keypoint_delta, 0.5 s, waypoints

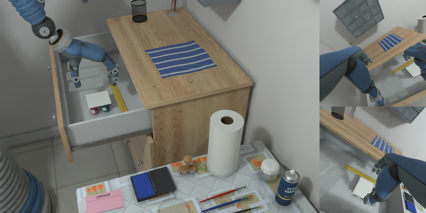R -307 803 1173, 0 100 0, 95 0 30, 116, tips 26 4 198, 37 146 200, 7 146 200, -22 147 194. L -438 547 1406, 0 100 0, -95 0 -30, 154, tips 27 17 196, 37 -167 198, 7 -168 200, -22 -169 194. Camera 1731, -2 63 77, 100 4 0

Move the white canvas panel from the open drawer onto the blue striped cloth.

R502543499522499508477499493t500513500i500490500m500488500r500488500 L500500500500500500500499500
